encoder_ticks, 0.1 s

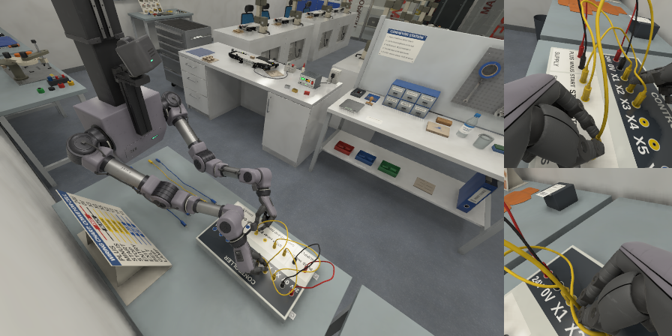R joints 55 -15 42 -34 -56 103, 811 -144 87, 60 40 -69, 39 -90 -19, 0, tips 15 36 126, 21 51 126, 5 45 63, -12 43 56, -28 40 51. L joints 50 -15 62 20 -75 28, 711 -4 89, -13 -69 -71, -99 1 16, 0, tips 18 -36 125, 21 -54 125, 5 -44 69, -11 -41 61, -27 -39 55. Torso joints 338. Base. Camera 902 -507 936, -32 65 -68, 87 50 6
2670,1882,2527,1664,1413,3225,0,15,36,126,21,51,126,5,45,63,-12,43,56,-28,40,51,2621,1880,2748,2279,1196,2362,0,18,-36,125,21,-54,125,5,-44,69,-11,-41,61,-27,-39,55,338,0,0,2048

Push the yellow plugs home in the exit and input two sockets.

2660,1880,2530,1661,1411,3224,0,17,57,119,20,34,119,5,45,64,-12,42,57,-27,40,51,2614,1876,2765,2269,1180,2367,0,18,-36,125,21,-54,125,5,-44,69,-11,-41,62,-27,-39,55,338,0,0,2048
